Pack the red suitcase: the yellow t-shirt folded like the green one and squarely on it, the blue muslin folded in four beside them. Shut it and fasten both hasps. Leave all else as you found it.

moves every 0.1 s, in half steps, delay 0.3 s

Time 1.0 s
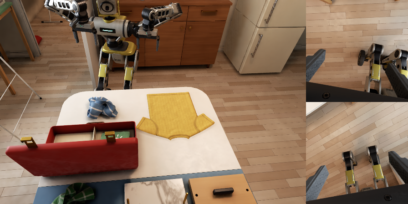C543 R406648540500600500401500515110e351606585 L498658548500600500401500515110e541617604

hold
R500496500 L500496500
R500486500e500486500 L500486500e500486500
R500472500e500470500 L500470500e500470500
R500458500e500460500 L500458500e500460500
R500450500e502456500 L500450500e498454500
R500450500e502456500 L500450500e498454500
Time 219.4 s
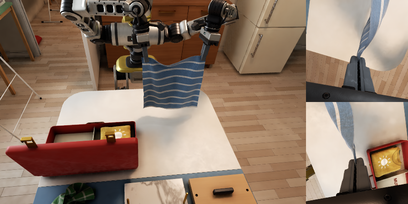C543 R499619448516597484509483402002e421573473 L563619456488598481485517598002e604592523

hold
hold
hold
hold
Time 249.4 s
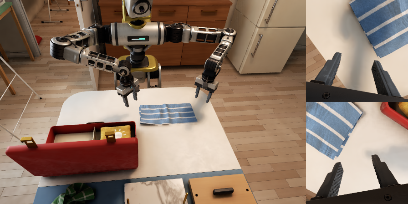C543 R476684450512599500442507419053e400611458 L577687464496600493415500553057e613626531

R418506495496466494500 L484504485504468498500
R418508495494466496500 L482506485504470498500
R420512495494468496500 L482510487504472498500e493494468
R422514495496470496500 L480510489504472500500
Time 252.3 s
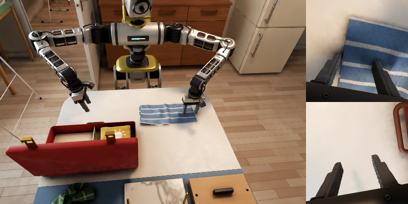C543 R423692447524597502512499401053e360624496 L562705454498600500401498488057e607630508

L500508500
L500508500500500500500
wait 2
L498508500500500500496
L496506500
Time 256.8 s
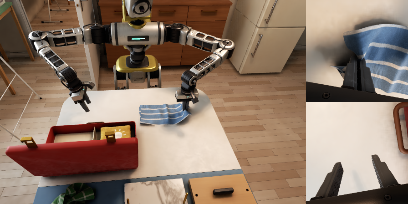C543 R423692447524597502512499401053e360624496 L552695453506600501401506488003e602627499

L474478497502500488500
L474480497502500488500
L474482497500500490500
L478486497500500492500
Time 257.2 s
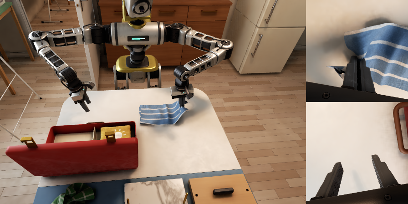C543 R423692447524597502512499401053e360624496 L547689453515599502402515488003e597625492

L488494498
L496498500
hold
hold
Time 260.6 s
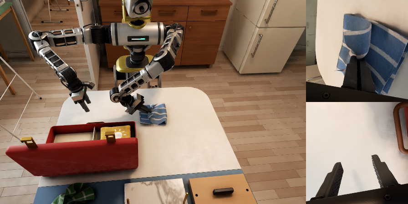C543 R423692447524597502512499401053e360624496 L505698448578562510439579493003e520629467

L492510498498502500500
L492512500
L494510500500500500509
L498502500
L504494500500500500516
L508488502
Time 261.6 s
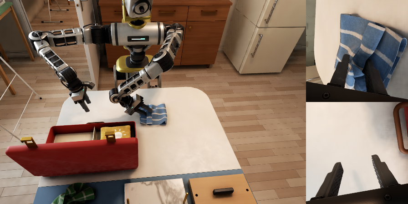C543 R423692447524597502512499401053e360624496 L505699448578562509439579493042e520629467

hold
hold
hold
hold
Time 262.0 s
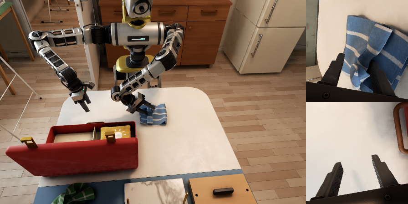C543 R423692447524597502512499401053e360624496 L507697448578562509439579493045e522627466

L486500498500500504500
L472500495500498508500
L468500497498498514500
L468502497497500518500
L468502495497500520500
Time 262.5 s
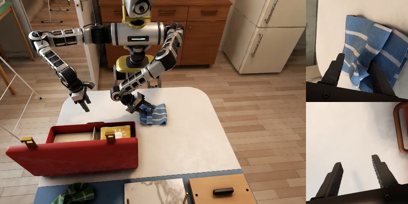C543 R423692447524597502512499401053e360624496 L503697447576565509436576492045e521628467

L468502495497500522500e506488496
L470500497497500524500e514480498
L472496497497500526500e524480497
Re502496498 L480486497497500530500
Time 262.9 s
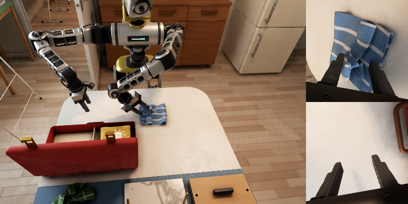C543 R423691447524597502512499401053e360623496 L496697446564576508424565491045e522626466

L490474498497500532500
L506468500497500532500
L518464503497500532500
L532462503495500532500
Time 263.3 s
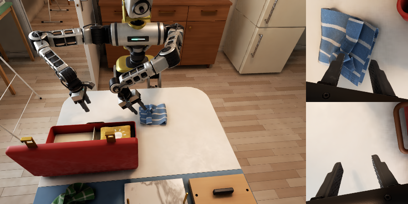C543 R423691447524597502512499401053e360623496 L493694446548587506413549489045e530620465

L544466505497500532500
L552472508497500530500
L552480508497500526500
L532490505500500514500
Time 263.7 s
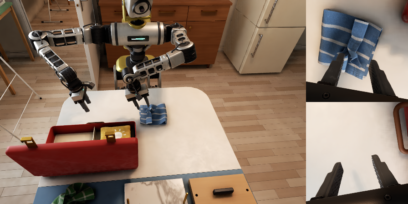C543 R423692447524597502512499401053e360623496 L501685447523597503403523488045e551614466

L510498500
hold
hold
L502500500500500500500
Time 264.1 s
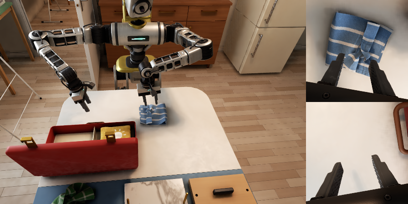C543 R423692447524597502512499401053e360623496 L506683448514599501402514488045e565613470

hold
R514496500502504502500 L508500502
R536490501504512504500 L522498505500500502500
R552484502504520504500 L536496505
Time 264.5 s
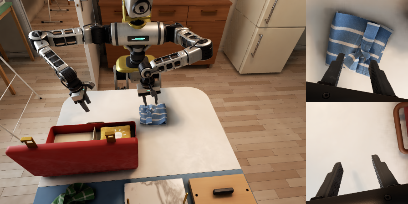C543 R423692447524597502512499401053e360623496 L506683448514599502402514488045e565613470

R560482502504524504500 L542494507500500504500
R566482502504524506497 L546494510
R572482502504526506500e544476439 L548494510500500504500
R574484503506528506500 L552494510
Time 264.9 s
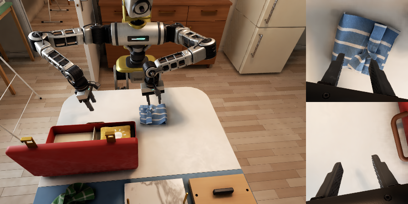C543 R433689447522598502499502400053e364621488 L513682449512599501401512488045e572613473

R576486503506530506500 L554492510500500504500e549494536
R578488503506532506500 L558494510500500504500
R580490503504532504500 L560496512500500504500
R582494505504534504500 L562496514500500504500
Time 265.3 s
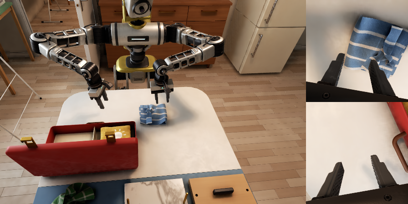C543 R451685448516599502475506403050e375616475 L526681451508600501401509488045e583613480

R584496505504536504500e582480449 L564496514500500504500
R584496503504536506497 L566498512500500504500
R584494503502536506500 L566500512
R584496503502538504500 L566500514
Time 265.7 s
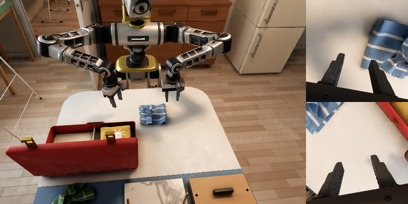C543 R467684449513599501454507411050e391612463 L538680454505600501401506488045e595614491

R582496503504538504500 L566500514500500502500
R580498503504536504500e589490481 L566500514
R578498503502536504500 L566500514
R576498503502536504500 L564500514500500502500
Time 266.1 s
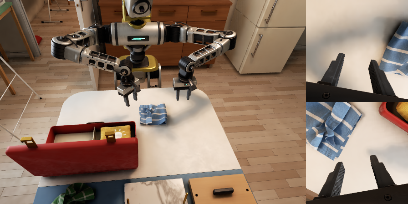C543 R485683449509600501431507428047e411610455 L552680457504600500401504488045e604616504

R574500503502534504500 L562500514
R572504502502534504500 L560500514e514504547
R568508502500532504500 L558500512500498500500
R564512500500530504500e574506509 L556500512500498502500
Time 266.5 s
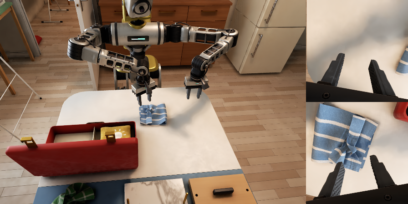C543 R502682450505600501414505449047e429609453 L566680460502600500401502488045e610619516

R560516500500530504500e570506512 L554500512500500502500
R554520502500528504500 L550500512
R546522504500524502500 L546500510
R538532505500520500500 L542498509500500500500
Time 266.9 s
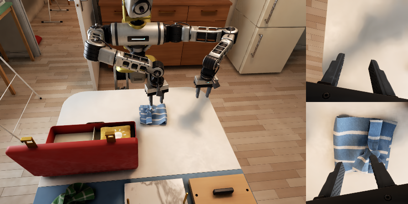C543 R516685450501600501404502471047e446611455 L578680463501600500401501488045e612621526

R532544503498516500500 L538500509500500502500
R524540503498510500500 L528500507
R512520500
L502500500
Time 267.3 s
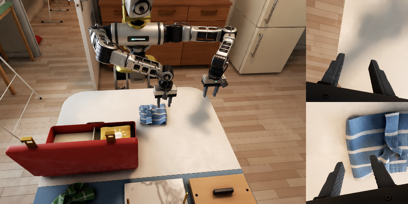C543 R525692451500600500401500487047e456616457 L588680465500600500401500488045e613623532

hold
hold
R498518502500500504495
R496538502500500506500
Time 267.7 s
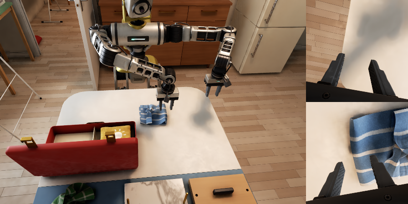C543 R526695451500600500401500488047e458618457 L589680465500600500401500488045e613623533

R498544502
R498538498
R500524500
hold
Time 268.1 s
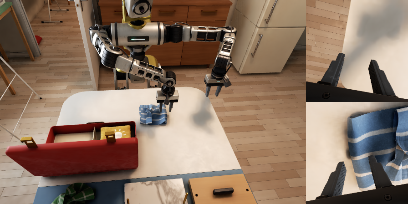C543 R526701451498600500401498488042e460622458 L590680465500600500401500488045e613623533

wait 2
R500500500
R500502500
R500504500
hold
R500502500
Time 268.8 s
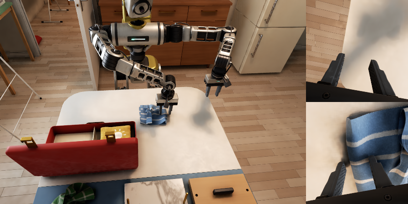C543 R526704451498600500401498488042e460624458 L589680465500600500401500488045e613623533

R500502500
R500504500
hold
hold
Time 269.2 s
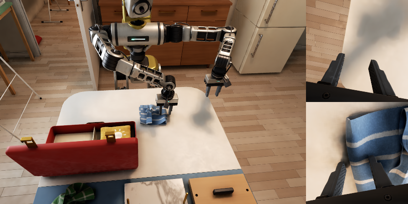C543 R526705451498600500401498488042e460624458 L589680465500600500401500488045e613623533

hold
R498502500500500500495
R496502500
R494502498500500500495
